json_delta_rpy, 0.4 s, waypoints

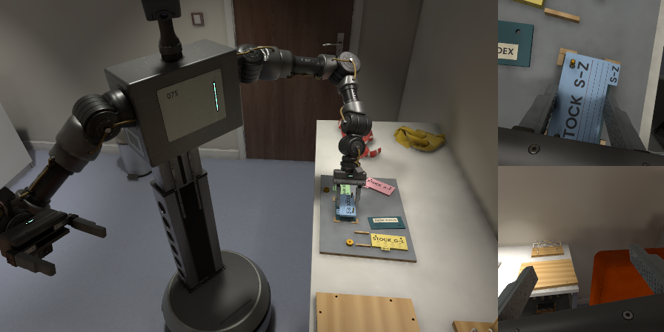R 433 -450 1304, 87 49 -7, 49 -83 27, 110. L 456 374 899, 30 -36 -88, -76 -65 1, 54. Base. Camera 974 -445 1778, -64 48 -60, 64 77 -7

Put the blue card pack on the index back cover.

{"right": {"position": {"x": -0.1, "y": 0.0, "z": 0.1}}, "left": {"position": {"x": -0.1, "y": -0.2, "z": -10.0}, "grip": 0.40}}
